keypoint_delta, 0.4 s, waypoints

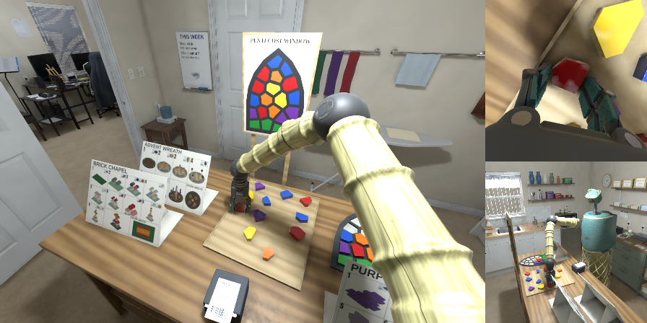R -11 728 695, 0 100 0, 100 0 -6, 63. Base. Head 0 33. Camera 1627, 0 55 83, 100 0 0

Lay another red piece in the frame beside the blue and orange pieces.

R500502500520500499480501502 B500500500 E501500
